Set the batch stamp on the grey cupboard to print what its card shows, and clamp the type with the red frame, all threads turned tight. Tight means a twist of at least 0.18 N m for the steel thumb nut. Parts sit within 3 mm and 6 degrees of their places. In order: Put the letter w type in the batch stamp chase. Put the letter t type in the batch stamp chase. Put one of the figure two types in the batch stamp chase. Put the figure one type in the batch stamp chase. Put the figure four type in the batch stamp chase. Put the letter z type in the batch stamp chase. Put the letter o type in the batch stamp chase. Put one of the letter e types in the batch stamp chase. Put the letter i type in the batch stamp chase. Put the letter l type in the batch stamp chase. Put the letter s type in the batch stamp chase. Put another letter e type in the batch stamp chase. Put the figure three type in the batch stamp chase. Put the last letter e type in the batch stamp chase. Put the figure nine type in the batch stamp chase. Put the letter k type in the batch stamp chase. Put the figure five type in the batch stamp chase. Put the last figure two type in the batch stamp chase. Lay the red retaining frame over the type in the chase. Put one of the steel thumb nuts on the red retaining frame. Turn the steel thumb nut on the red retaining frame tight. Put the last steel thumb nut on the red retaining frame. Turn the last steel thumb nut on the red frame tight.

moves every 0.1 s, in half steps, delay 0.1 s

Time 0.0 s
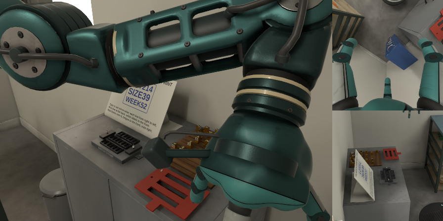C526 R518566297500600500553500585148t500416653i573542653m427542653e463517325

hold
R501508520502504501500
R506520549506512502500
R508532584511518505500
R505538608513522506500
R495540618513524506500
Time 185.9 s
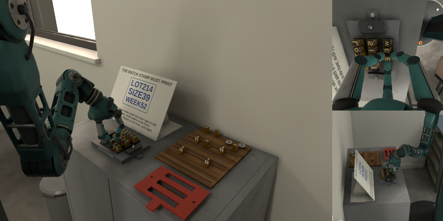C526 R448621438515599497406514469013t500484653i514508653m489506652e424593374

R510506497505500523500
R508504497503500523500
R504502499502500514500
hold
hold
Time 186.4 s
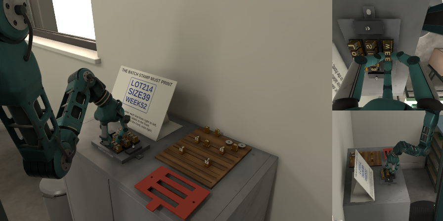C526 R449623438499600501405499470013t500484653i514508653m489506652e426593373

Rt500503499i496497498
Rt500501500i499499500m501500500
Rt500499500i501500500m499500500
Rt500499500i501501500m499501500
Rt500498500i502501500m498501500
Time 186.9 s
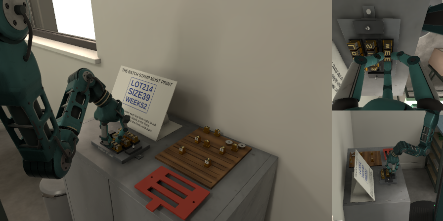C526 R449622438499600501405499470015t500482653i515509653m489506652e426593373

Rt500498500i502501500m497502500
Rt500497499i502501499m497502500
Rt500499499m496502500
hold
Rm498501501
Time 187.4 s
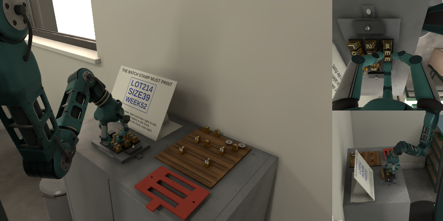C526 R449622438499600501405499470022t500480652i517510652m485509652e426593373

R500496500m498501501
R500482500
R504468501i499500500
R526468499500502498500
R557478497500504498500
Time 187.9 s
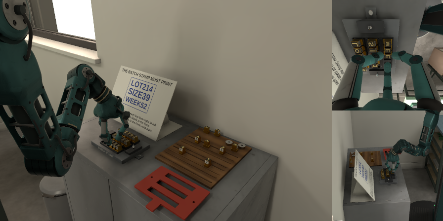C526 R450618438499600501405499470023t500480652i518510652m483510652e427593375

R593486498499508496500
R619490497499510496500
R633494497501512494500
R635496497501512494500
R635498497501514494500
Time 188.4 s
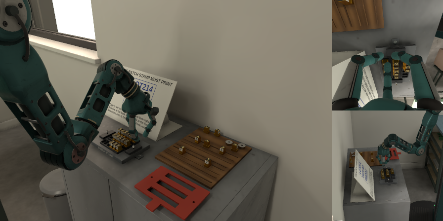C526 R477615437502600501403502478023t500480652i517510652m483510652e434591380

R635498497501514494500
R635498497501514494500
R635500497501516494500
R635502497501516496500
R635502497502514496500
